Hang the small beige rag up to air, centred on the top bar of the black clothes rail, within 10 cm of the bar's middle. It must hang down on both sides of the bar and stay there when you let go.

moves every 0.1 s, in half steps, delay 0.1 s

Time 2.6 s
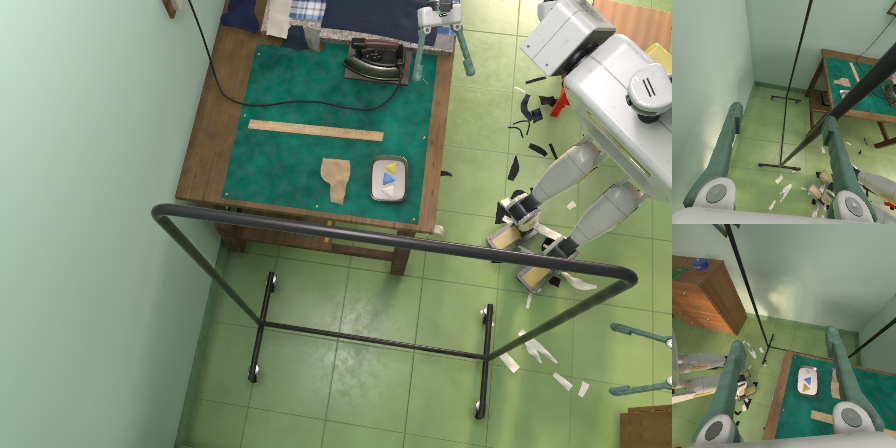C571 R553834455509554417402489482124e618784562 L636845285418555514516500599124e766836283

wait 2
R494500500499502499500
R489502500499504499500
R482504501497508497500
R476508501497510494500e490518510
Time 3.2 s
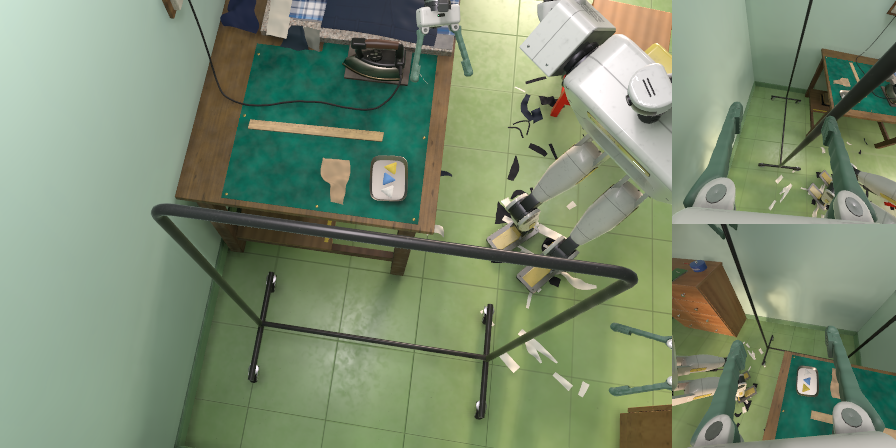C571 R552834455508554416402490484124e618785562 L636845285418555514516500599124e766836283

R469510502496512493500e484524513
R460512502493516493500e481524512
R455514502493520490500e480526514
R450520504493522487500e477532514
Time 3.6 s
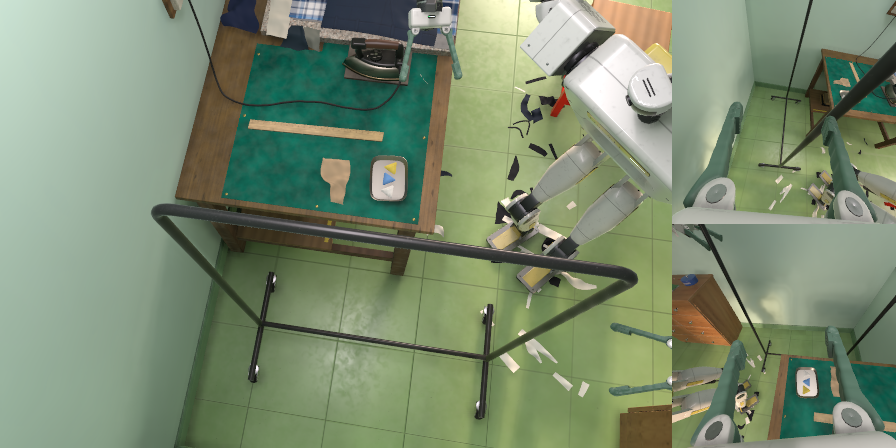C571 R544836456502550413400495495124e614789564 L636845285418555514516500599124e766836283

R445524504492522486500e473536512
R439530503492524486500e470540512
R433536503492528483500e467542512
R431542503493528482500e463546511
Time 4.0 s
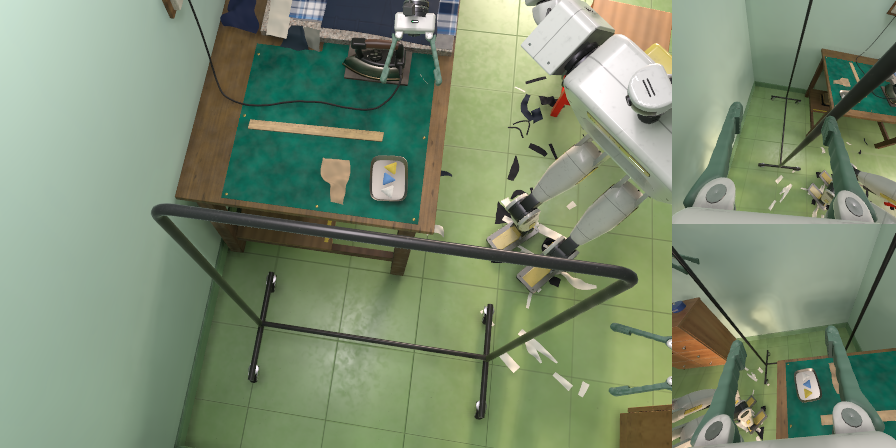C571 R531842456491544411401507513124e608797567 L636845285418555514516500599124e766836283

R431550503493530479500e460548508
R431560501495530477500e458552505
R429568499496530476500e455552502
R432576496496532476500e453554498
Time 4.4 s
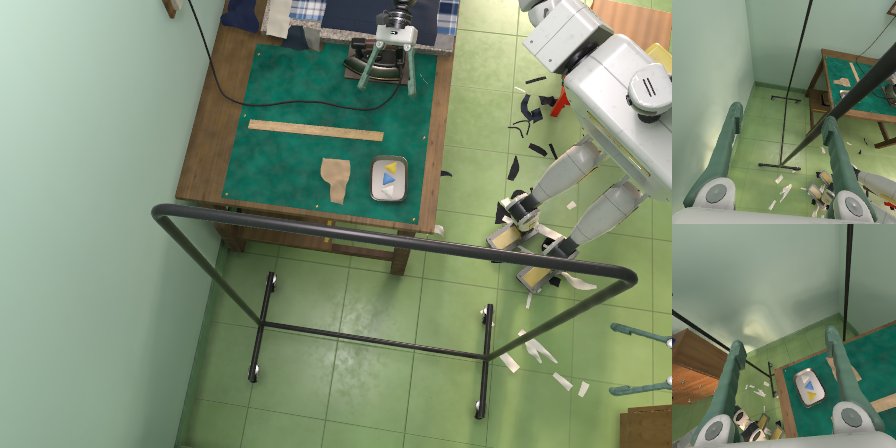C571 R516854457480542412409525533124e599808569 L636845285418555514516500599124e766836283

R435582494497532475500e452556494
R438590491499530473500e448558489
R444596488502530473500e446558485
R449602482505530473500e444552477
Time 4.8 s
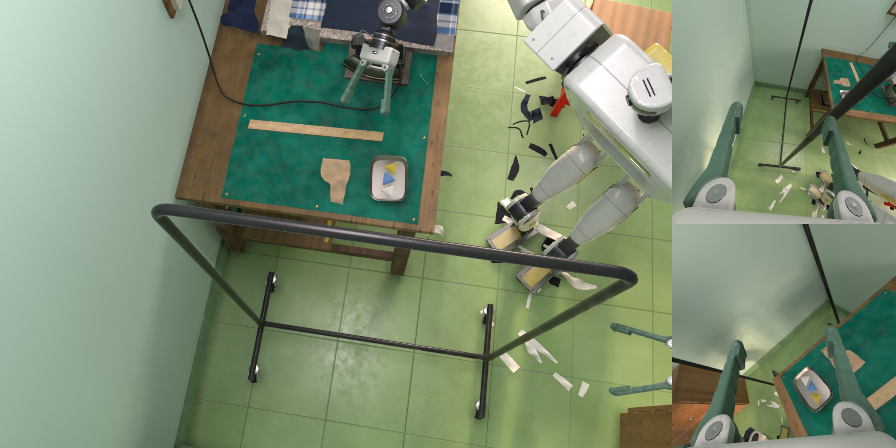C571 R502873455469546417426543551124e587821568 L636845285418555514516500599124e766836283

R455608480507530473500e442554472
R462610478509528475500e442554467
R468604476512526478500e442548461
R478612474514526478500
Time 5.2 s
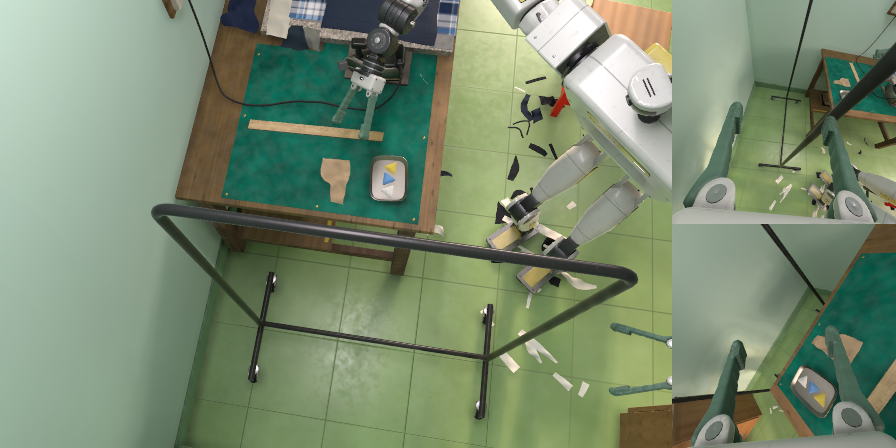C571 R492897450463557427448552567124e575833562 L636845285418555514516500599124e766835283

R482606473514524480500
R486602472517522483500e445544450
R490596473519522488500e448534447
R492586472519520490500e450530443
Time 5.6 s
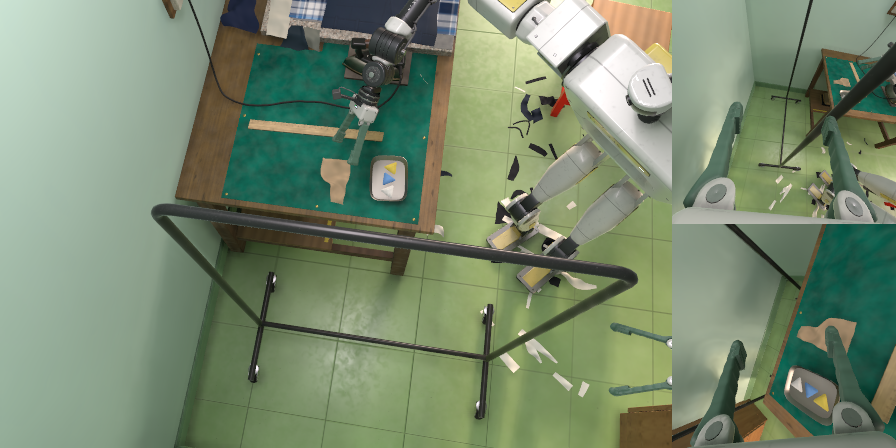C571 R488920444460570441468550580124e562844551 L636845285418555514516500599124e766836283

R497582475520518492500e453530440
R496572476521516496500e454526436
R495564477521514499500e457524433
R496556479521514499500e461520434
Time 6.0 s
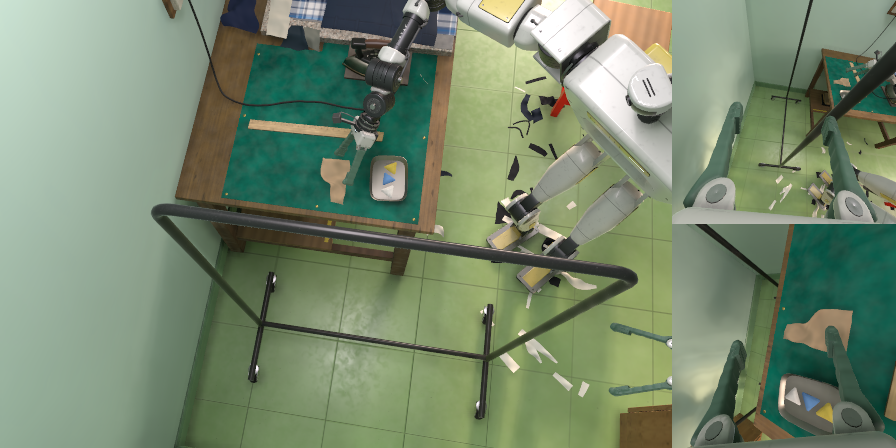C571 R487938439457580457481539590124e552850538 L636845285418555514516500599124e766836283

R495544480520512503500e464512434
R493536482520510506500e468512436
R492528483520508509500e471510436
R492520483518508510500e475506440
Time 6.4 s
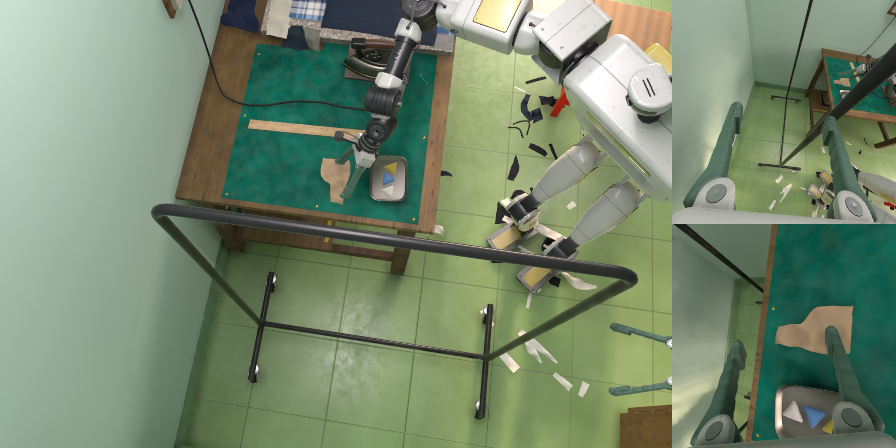C571 R486947434452584473488524596124e544853524 L636845285418555514516500599124e766836283

R490514484517506512500e478504443
R489508486514504511500e482504445
R487504487514504511500e484500449
R487498487513504513500e486500452
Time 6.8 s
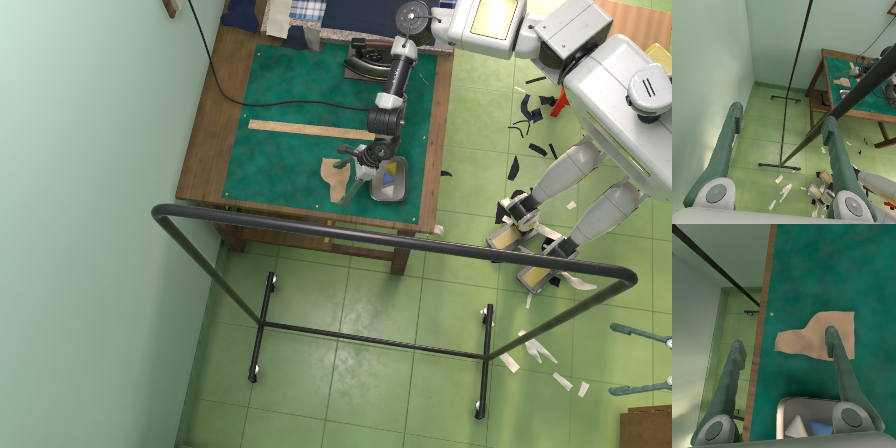C571 R483950431444582485491512599124e539855512 L636845285418555514516500599124e766836283

R489496486510504513500e488496459
R490496487508502511500
R492494489507500510500
R493496493507500507500
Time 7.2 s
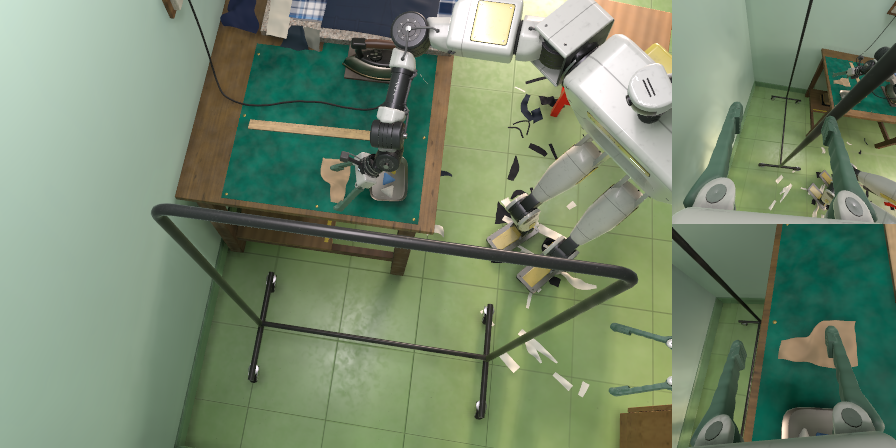C571 R481949428437577492492504600124e537854503 L636845285418555514516500599124e766836283

R493494493506502506500e495496477
R494494494503502506500e496494482
hold
R500500500
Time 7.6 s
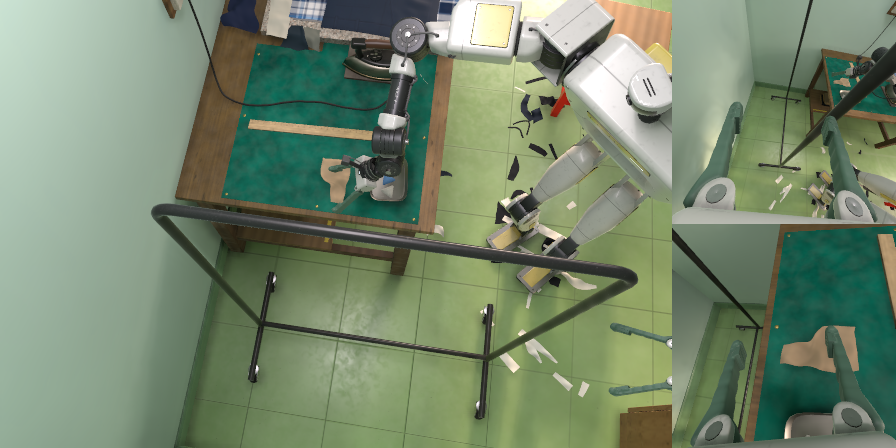C571 R480948427433574495493500600124e536854498 L636845285418555514516500599124e766835283

hold
hold
hold
R499520499500500500460
R500540497500500500460
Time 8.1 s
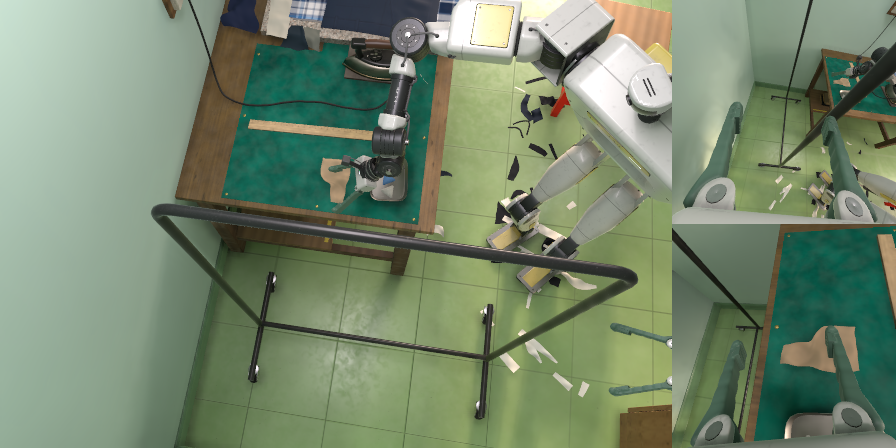C571 R480948427433574495493500600124e536854498 L636845285418555514516500599124e766836283

R501552499500500500460
R501550499500500500460
R500546500500500500460
R500538500500498500460
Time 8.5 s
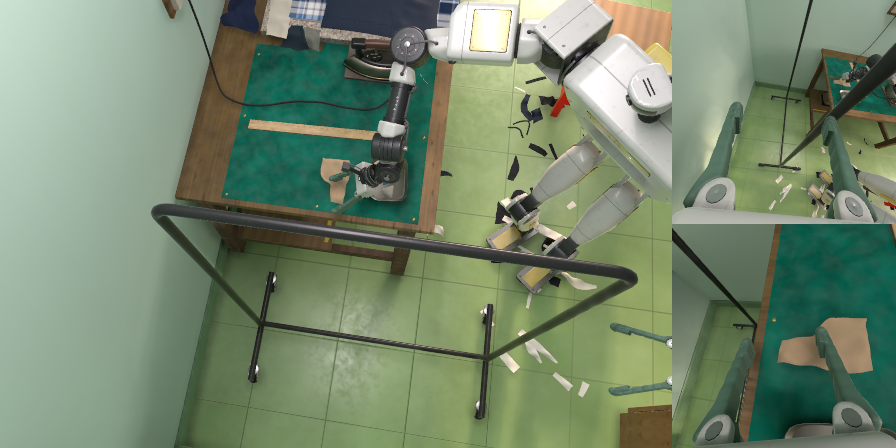C571 R480959426434575495493500600090e536859496 L636845285418555514516500599124e766836283

R500522500500498500460
R501506499499500501462
hold
hold
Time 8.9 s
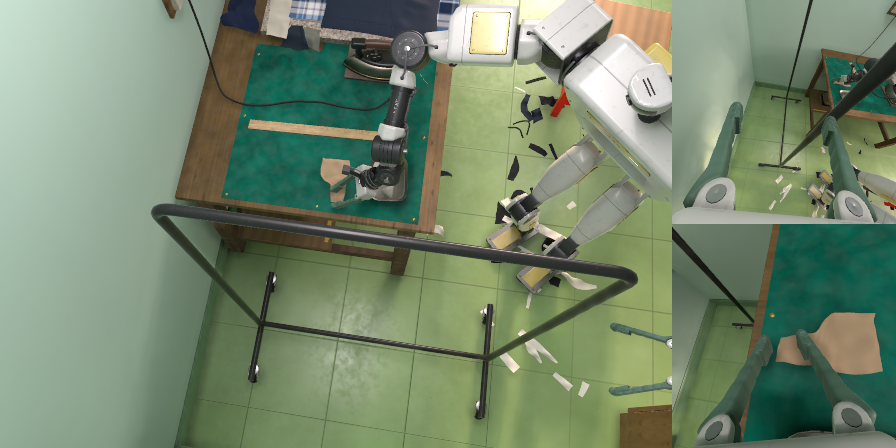C571 R480963426433574495492500600032e537861495 L636845285418555514516500599124e766836283

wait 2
R500502500
R499508499
R499512499
R500512500
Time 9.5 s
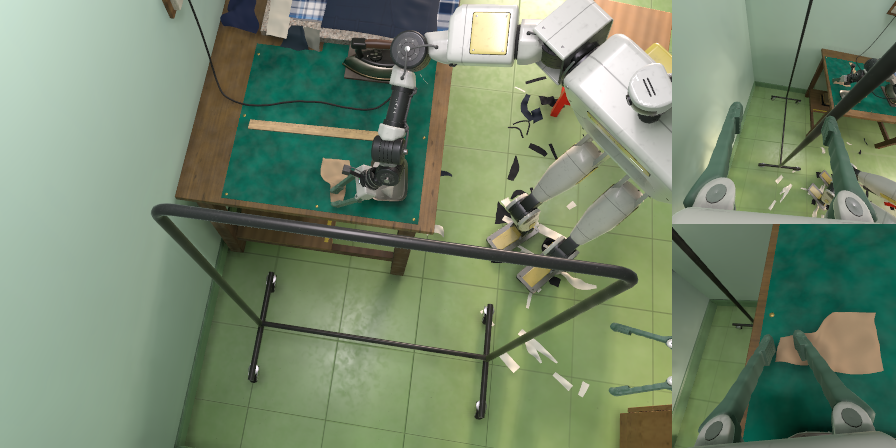C571 R480964426433574495492500600030e537862494 L636845285418555514516500599124e766836283

R500500500
hold
hold
hold
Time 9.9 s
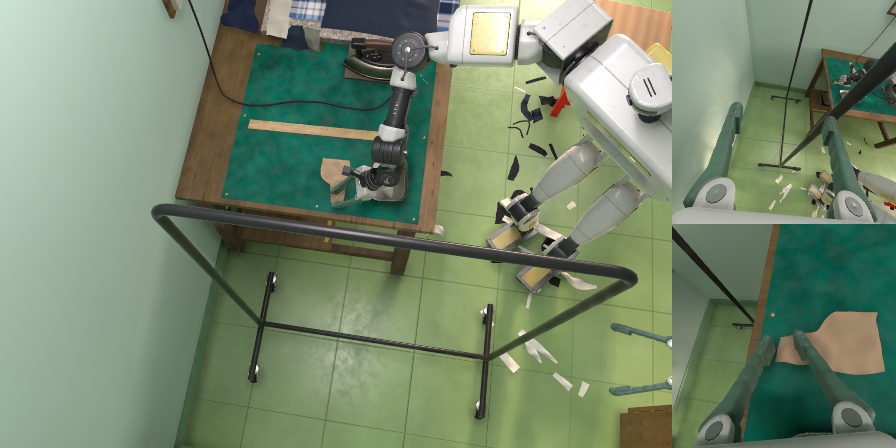C571 R480964426433574495492500600030e537862494 L636845285418555514516500599124e766836283

R501500501
hold
hold
R500504500
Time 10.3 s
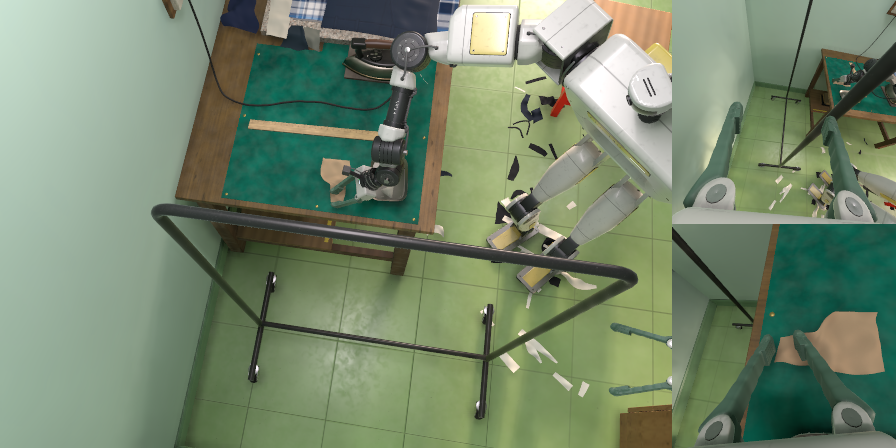C571 R480964426433574495492500600030e537862494 L636845285418555514516500599124e766836283

R500504500500500500470
hold
R500506500
hold
hold
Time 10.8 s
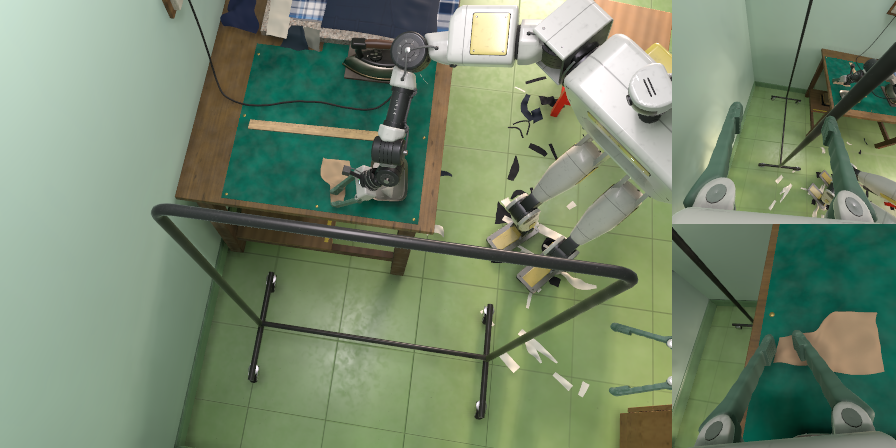C571 R479964426433574495493500600022e537862494 L636845285418555514516500599124e766836283

hold
hold
hold
R500498500
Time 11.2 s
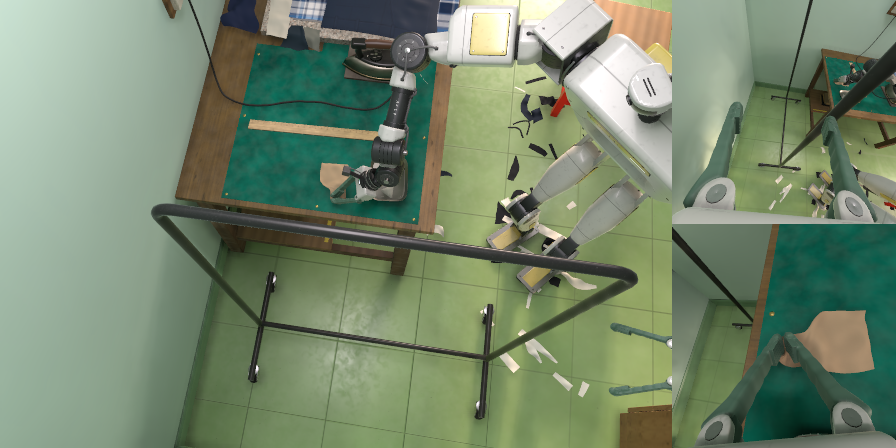C571 R480964426433574495492500600002e537862494 L636845285418555514516500599124e766836283

R500480500
R499458501
R500432500
R499414499
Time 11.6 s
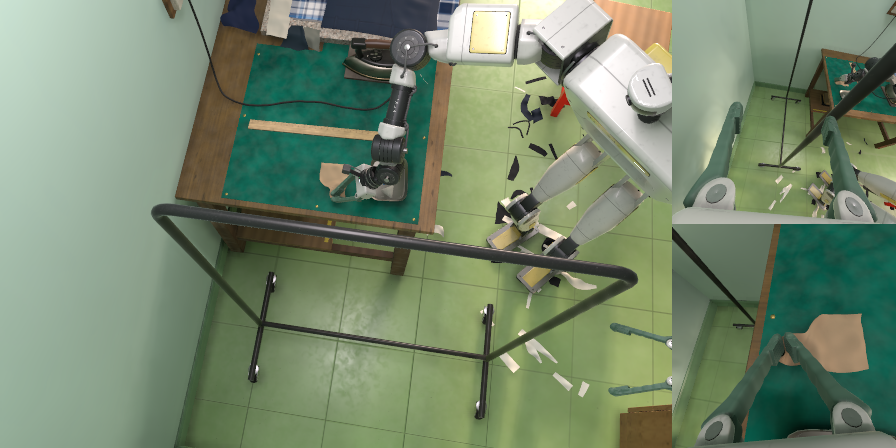C571 R480960426433574495492500600001e537860496 L636845285418555514516500599124e766836283

R500406500e493456510
R499402499e493452504
R497402500
R500412500
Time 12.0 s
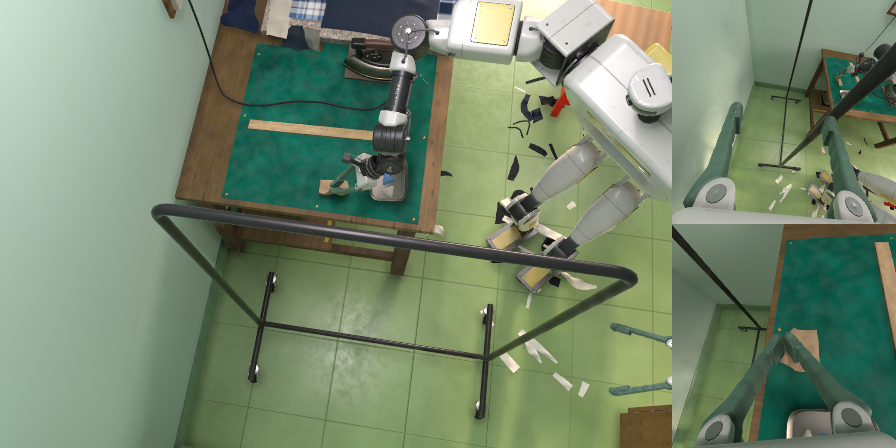C571 R480940426433574494492501600001e536851500 L636845285418555514516500599124e766836283

R500450500
R497484500
R499500499
hold
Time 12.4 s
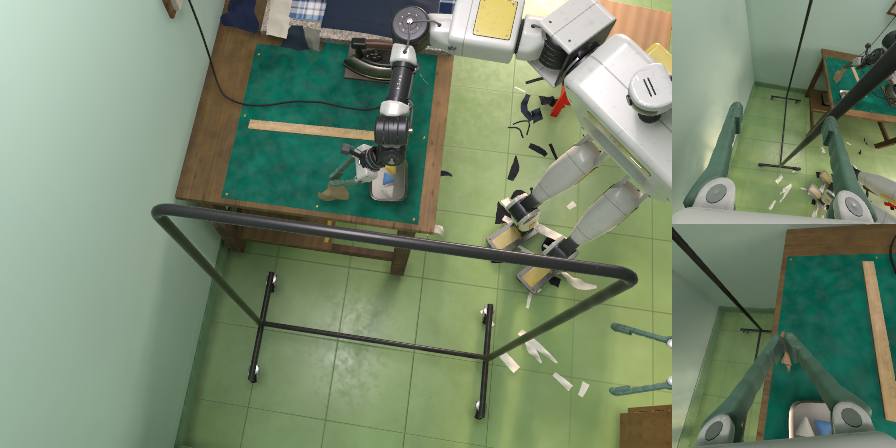C571 R480928426433574495492500600001e535846500 L636845285418555514516500599124e766836283

hold
hold
hold
hold
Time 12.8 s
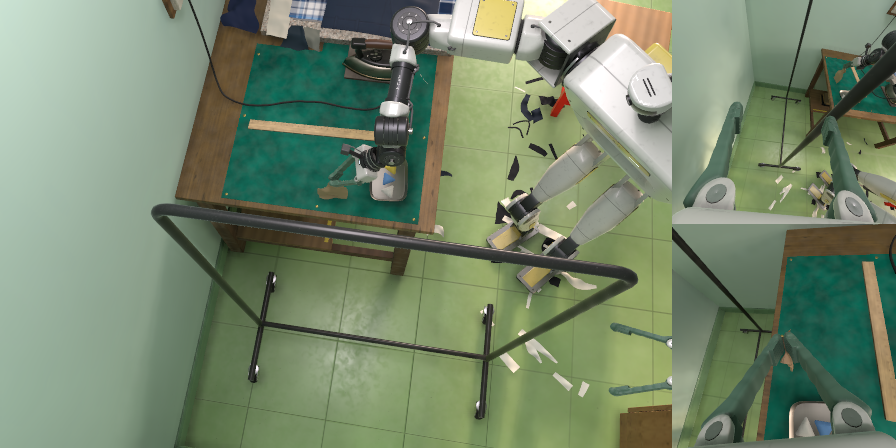C571 R480928426433574495492500600001e535846500 L636845285418555514516500599124e766836283

hold
hold
hold
hold
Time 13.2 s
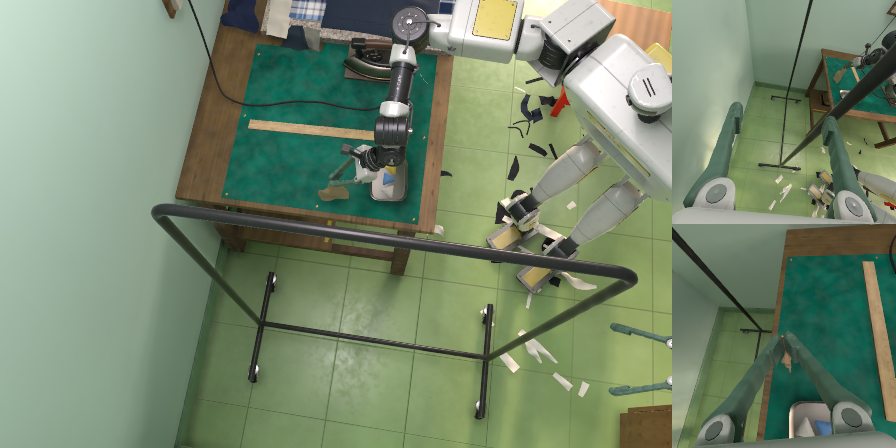C571 R480928426433574495492500600001e535846500 L636845285418555514516500599124e766836283

hold
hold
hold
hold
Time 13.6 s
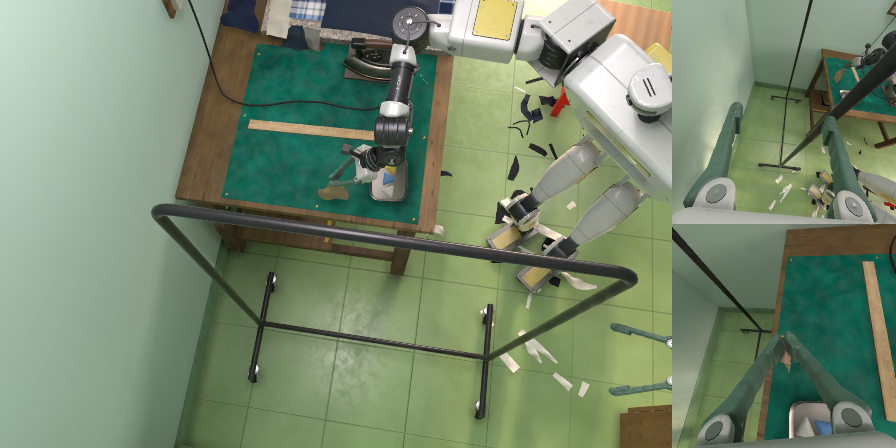C571 R480928426433574495492500600001e535846500 L636845285418555514516500599124e766836283

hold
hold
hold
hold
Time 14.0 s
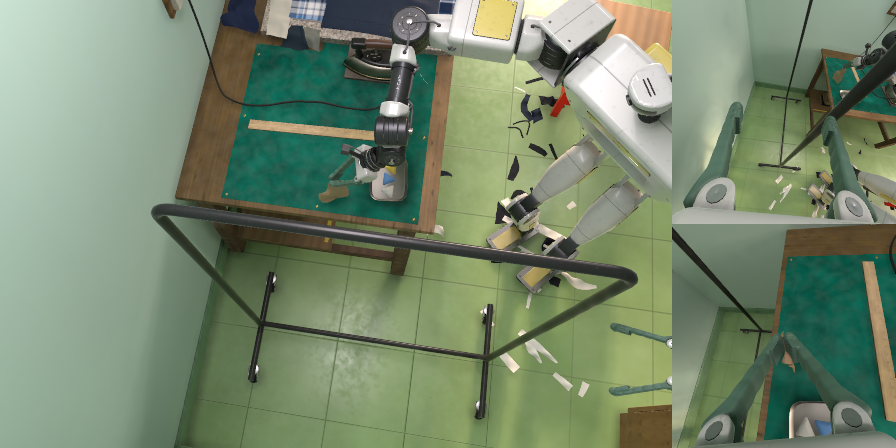C571 R480928426433574495492500600001e535846500 L636845285418555514516500599124e766836283

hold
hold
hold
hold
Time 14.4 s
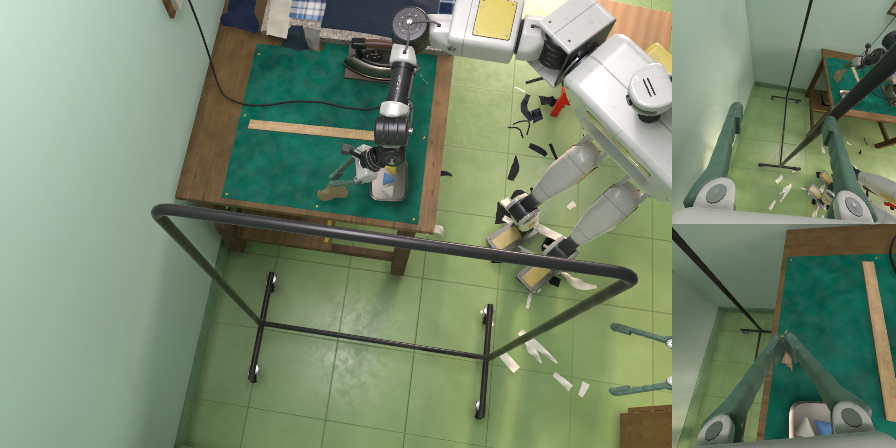C571 R480928426433574495492500600001e535846500 L636845285418555514516500599124e766836283

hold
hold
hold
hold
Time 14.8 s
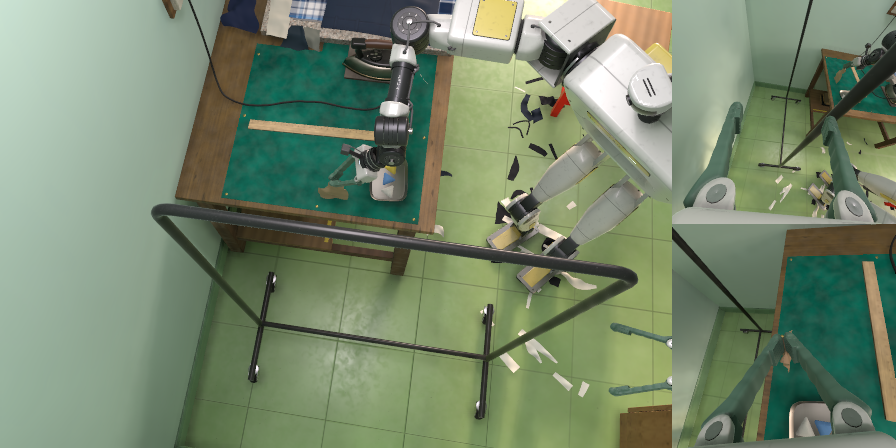C571 R480928426433574495492500600001e535846500 L636845285418555514516500599124e766836283

R503478492494500500500
R507454485487502501500
R512430478480502500500
R514416472475502500500
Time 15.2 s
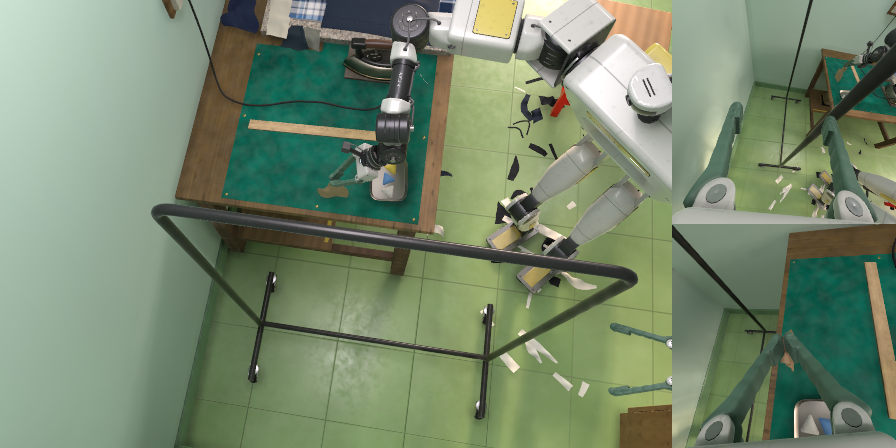C571 R480923424433574492493505600001e535845501 L636845285418555514516500599124e766836283

R516406468472502500500e505466526
R516404468472502500500e505464526
R516402465470504501500e505468517
R516402465470504501500e504470518
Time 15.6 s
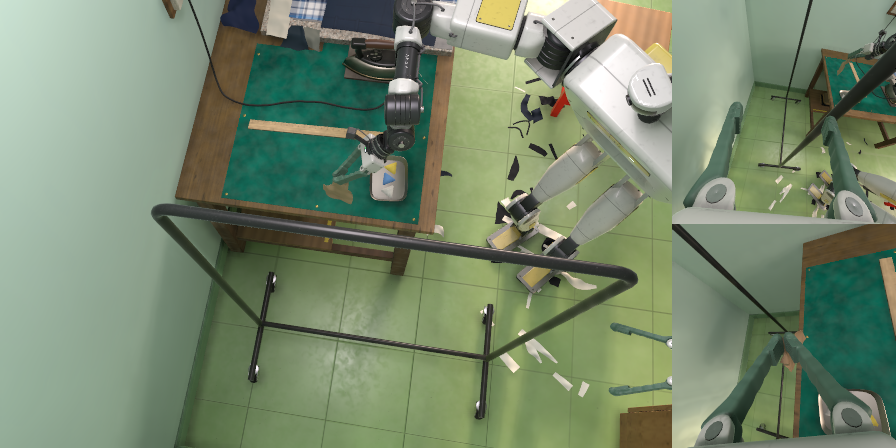C571 R484903418433570478494525597001e536838507 L636845285418555514516500599124e766836283

R516402465470502501500
R515400466470502501500
R516402468470502501500
R516402468472504502500
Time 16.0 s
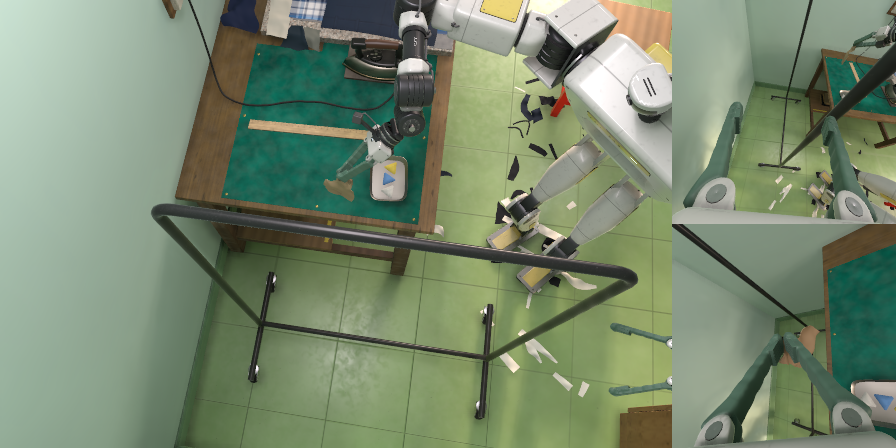C571 R487881410431563464497547588001e538832510 L636845285418555514516500599124e766836283

R516402465470504501500
R516400465470502501500e504472501
R516400465470502501500e504470499
R516400468470502501500e503474497
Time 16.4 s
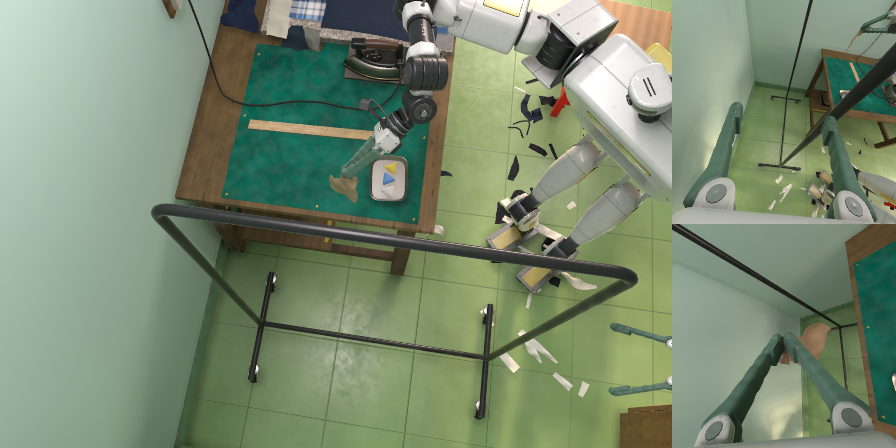C571 R491859403430553453498565576001e538827511 L636845285418555514516500599124e766836283

R516402468470502501500e499476493
R516402468469504502500e500476489
R516400468470504504500e500474483
R516398468472502502500e502472484
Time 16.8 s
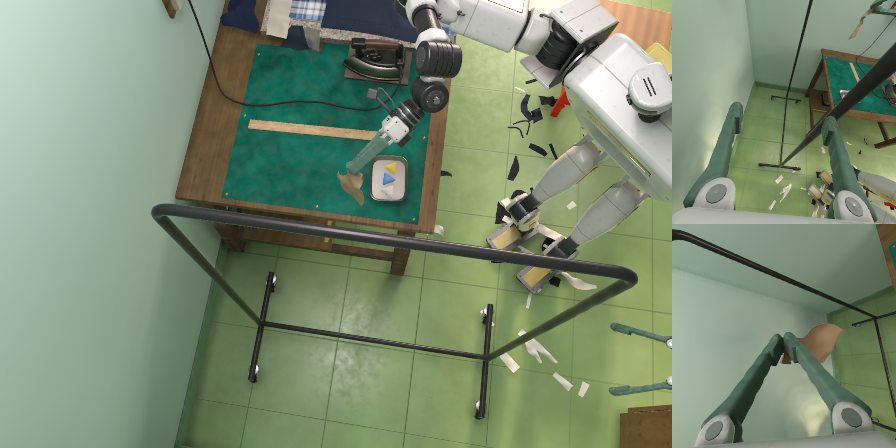C571 R495837396428541444499581559001e539821509 L636845285418555514516500599124e766835283

R516398468470502501500
R516398468469502502500
R516404468470504501500
R516400468470504501500
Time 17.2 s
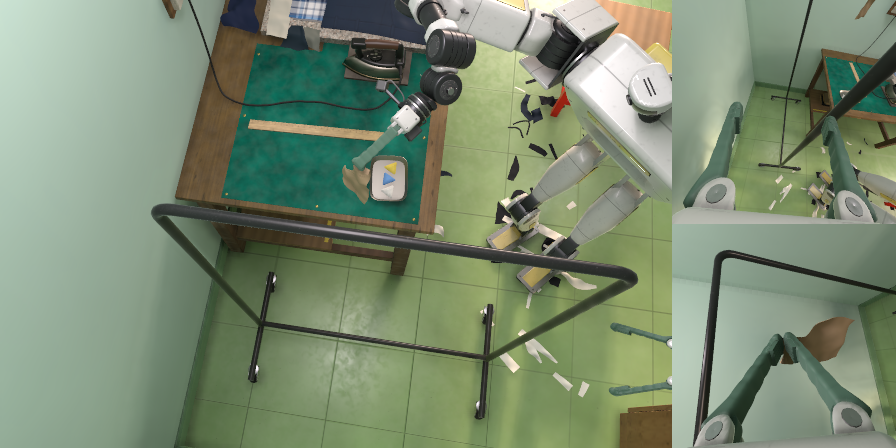C571 R498815388426526438499592540001e539815504 L636845285418555514516500599124e766835283

R516400468469504502500e503470472
R516400468469502502500
R517400469470502504500
R516400470472504502500
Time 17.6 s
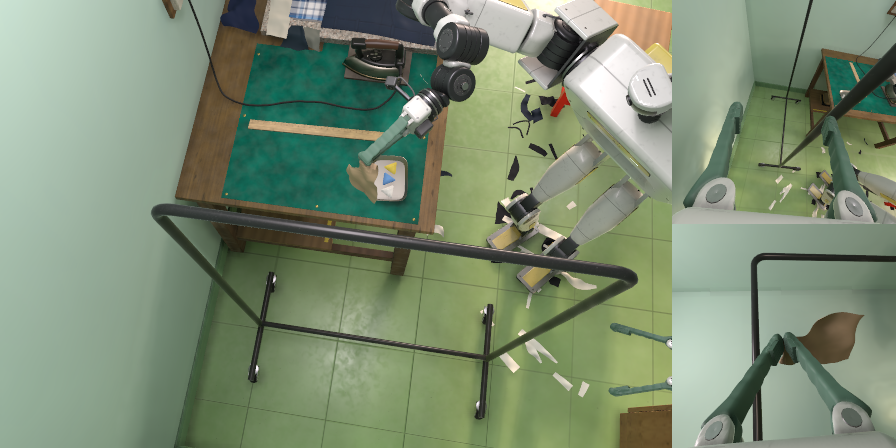C571 R502793381425511435499598518001e539808497 L636845285418555514516500599124e766835283

R516400468470504501500
R517400466470502501500e509468461
R517402463472502502500e512466458
R516406459476502504500e513466448
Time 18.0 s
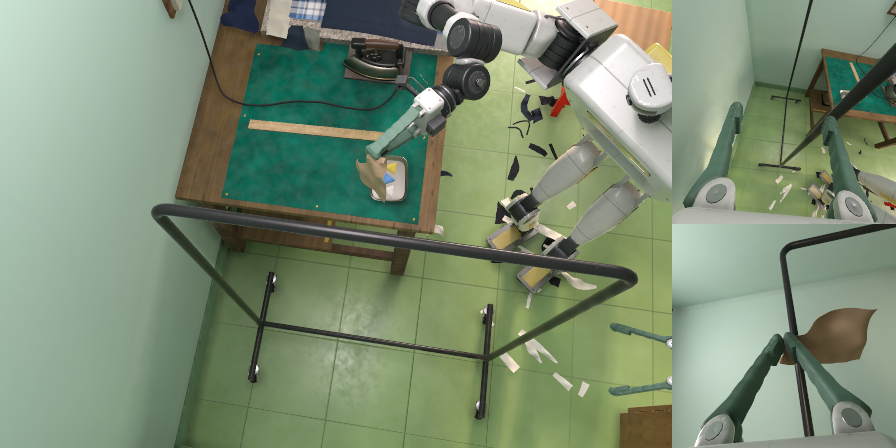C571 R505770374423496436499600496001e541801488 L636845285418555514516500599124e766835283

R516416445483502503500e519462437
R514424434
R514434431
R514444437499500501500
